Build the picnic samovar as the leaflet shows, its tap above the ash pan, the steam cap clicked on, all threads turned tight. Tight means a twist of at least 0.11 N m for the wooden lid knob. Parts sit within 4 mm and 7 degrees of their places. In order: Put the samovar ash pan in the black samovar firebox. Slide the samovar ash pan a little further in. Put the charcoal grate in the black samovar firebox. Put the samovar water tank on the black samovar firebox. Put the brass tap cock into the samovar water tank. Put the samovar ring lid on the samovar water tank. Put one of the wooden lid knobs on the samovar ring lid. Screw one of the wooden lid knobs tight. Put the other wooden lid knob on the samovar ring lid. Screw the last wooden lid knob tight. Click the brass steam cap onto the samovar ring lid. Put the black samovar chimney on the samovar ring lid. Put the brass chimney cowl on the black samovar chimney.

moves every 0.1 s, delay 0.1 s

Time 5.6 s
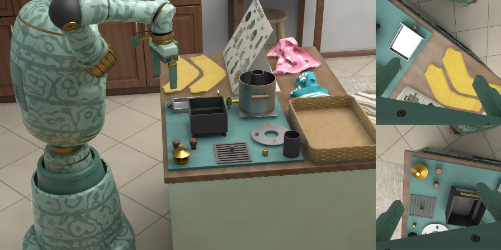C532 R473693631499600499456500590110e414621593 L465690728500600500455500589110e424635787

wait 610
B497497494
B490492483
R499500497 L499499497 B483486472
B477482462
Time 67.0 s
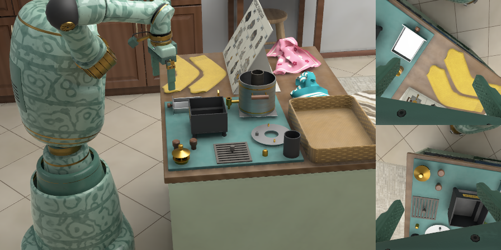C532 R470693624499600499459500591110e407621586 L466690722500600500458501591110e426636779

B472478453
B469475447
B466474443
B467474444
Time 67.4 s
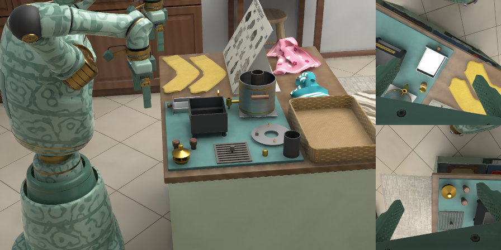C532 R451694595499600500473500596110e382621566 L462690692500600500472500596110e432636754

B469475448
B472478454
B477482462
R500499502 B483486471
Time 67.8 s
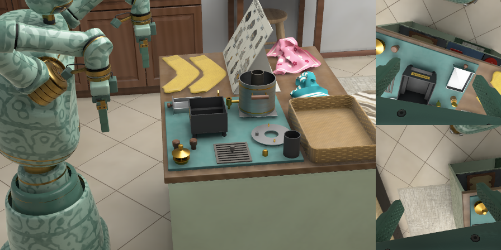C532 R426694566499600500489500599110e358622552 L452690661500600500488500599110e433635730

B490492483
hold
hold
hold
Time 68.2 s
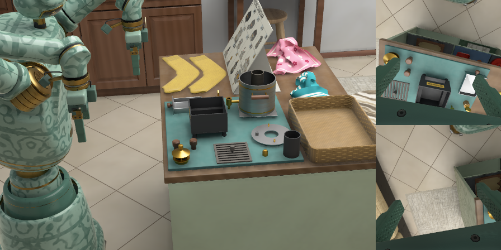C532 R421693562499600500492500600110e352621549 L450690655500600500491500600110e433635725

hold
hold
hold
hold
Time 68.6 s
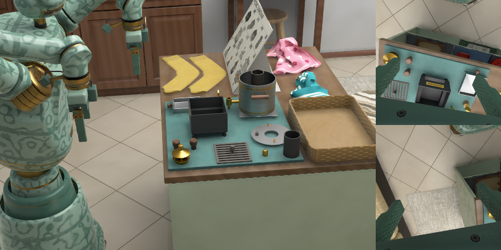C532 R421693562499600500492500600110e352621549 L450690655500600500491500600110e433635725

hold
hold
hold
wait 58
L503508507500500499500
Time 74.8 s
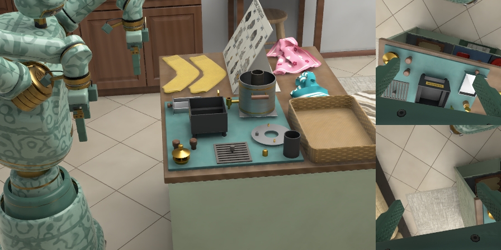C532 R421693562499600500492500600110e352621549 L450690656501600500491500600110e433635726

L507517516500500498500
L512527527500500497500
L516535534500500495500
L518540538500500493500
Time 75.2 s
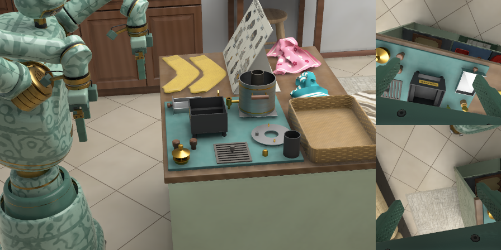C532 R421693562499600500492500600110e352621549 L455702666506600500491500600110e435643736

L519540539501501493500
L519541540501501491500e500534536
L520541540501500489500
L521540541501500487500
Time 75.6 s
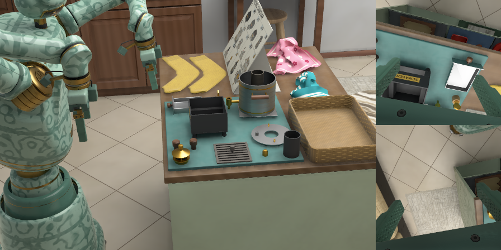C532 R421694562499600500492500600110e352622550 L464720684519598501492500600110e435657753

L522539541501501485500
L522538538501501483500
L520536534501500481500
L515529526501500482500
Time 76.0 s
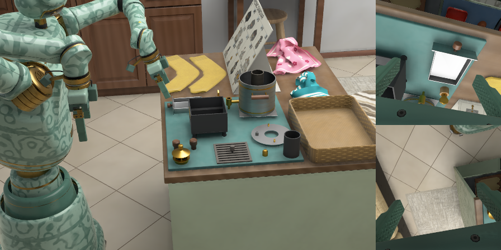C532 R421693562499600500492500600110e352622550 L474739703545589503492500600110e429673767

L510521517501500485500
L505515508501501489500
L502511502500500494500
L501507500
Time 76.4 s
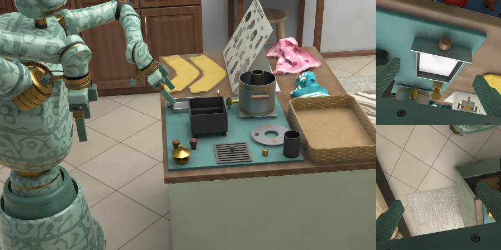C532 R421693562499600500492500600110e352622550 L476745706557582504493500600110e425681771

L501503500
hold
L499500500
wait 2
L499509500
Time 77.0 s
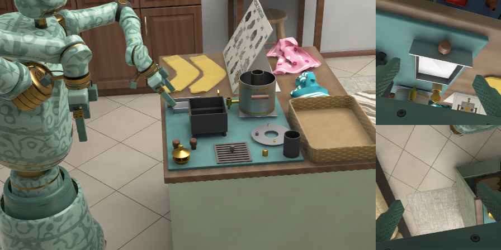C532 R421693562499600500492500600110e352622550 L476746706557582504493500600110e426682771

L499519501
L500522501
L500520501501500499500
L499512500
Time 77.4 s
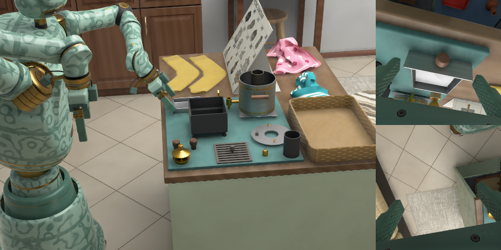C532 R421693562499600500492500600110e352622550 L476754707557582504493500600110e426687770

hold
hold
L500499500499500500460
L500500500499500500460
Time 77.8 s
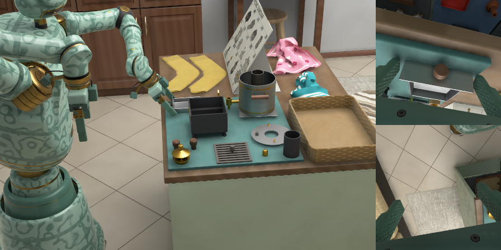C532 R421693562499600500492500600110e352622550 L476756707557582505493500600110e426688770

L499500500500500500460
L499500500500500500490
L499500500500500500490
L500500500500500500490
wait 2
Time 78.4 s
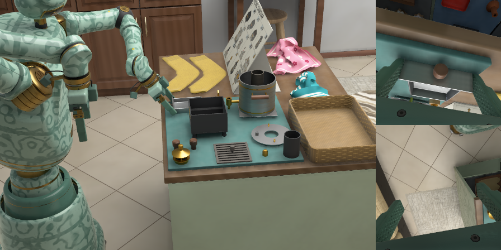C532 R421693562499600500492500600110e352622550 L476756707558582504493500600100e426688770

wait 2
L497495500
L492490498
L482488492
L471489486e506495493
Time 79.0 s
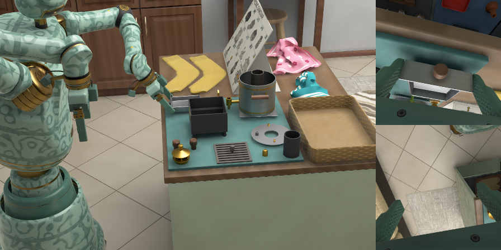C532 R421693562499600500492500600110e352622550 L470753704557582504493500600100e426687770

L464492477
L463494469
L470497461501500500500
L480498454
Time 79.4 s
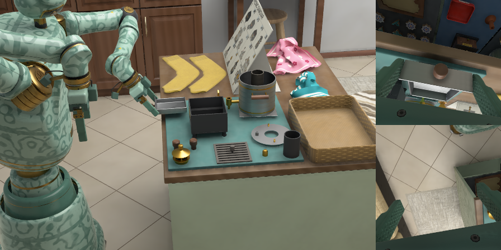C532 R421693563499600500492500600110e352621549 L458751692558582504493500600100e434688759

L491498449e527500443
L499497450500501500500
L504496455
L506496462
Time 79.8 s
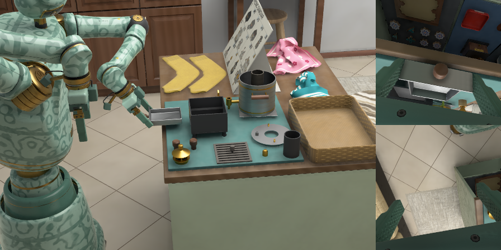C532 R421693562499600500492500600110e352621550 L457750668557582505493499600100e444688735

L507498476
L508500490
L506500497
L503500500
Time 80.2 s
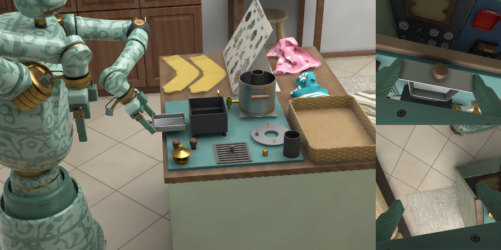C532 R421693562499600500492500600110e352621549 L460750664557582504493500600100e445688729

L501500500
hold
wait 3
L499499500500500499500
hold
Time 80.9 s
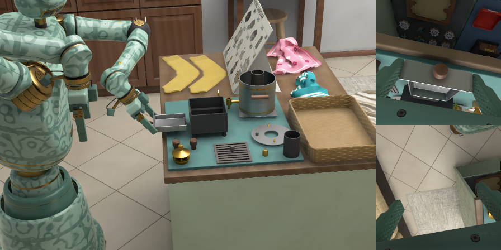C532 R421693562499600500492500600110e352621549 L460750664558582504493500600100e445689729

hold
hold
L501499500
L503499500500500500500
L504499500500500501500
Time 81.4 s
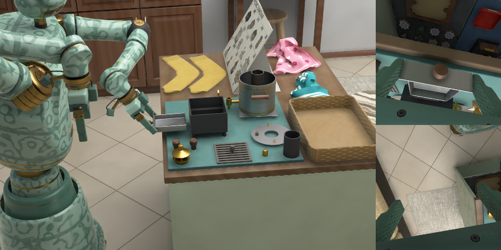C532 R421693562499600500492500600110e352621549 L461750664558582504493500600100e445689730

L504499500
L505499500
L505499500
L505499500500499500500
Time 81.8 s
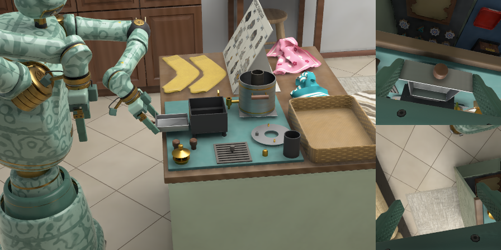C532 R421693562499600500492500600110e352621549 L463750664557582504493499600100e445689730

L505498500
L504498500
L499499500
hold
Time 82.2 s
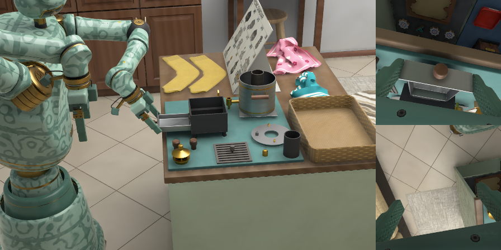C532 R421693562499600500492500600110e352621549 L464750664556583505493499600100e445689730

hold
hold
hold
hold
L495499500
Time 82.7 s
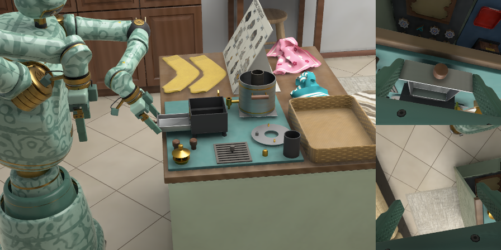C532 R421693562499600500492500600110e352621549 L464750663557582505492499600100e445689730

L491499500
L493499500
L496499500
hold
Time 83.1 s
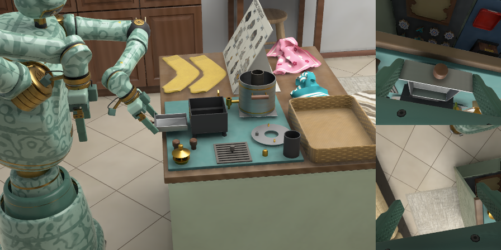C532 R421693562499600500492500600110e352621549 L461750663557582505492499600100e445688729

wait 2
L500499499
L503499499
L505499499
L505500500
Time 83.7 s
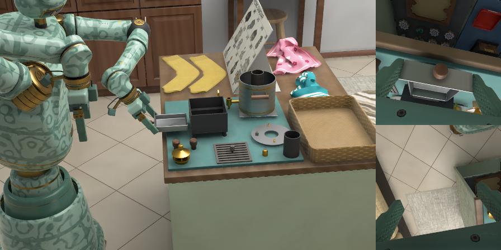C532 R421693562499600500492500600110e352621549 L462750663556582505492499600100e445689729

L505499500
L505499500
L505499500
L505499500
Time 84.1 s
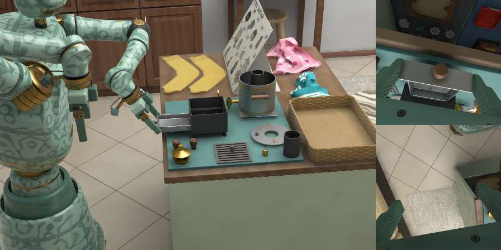C532 R421693562499600500492500600110e352621549 L465750663557582505492499600100e445689730

L505499501
L505499501
L504499500
L502499500
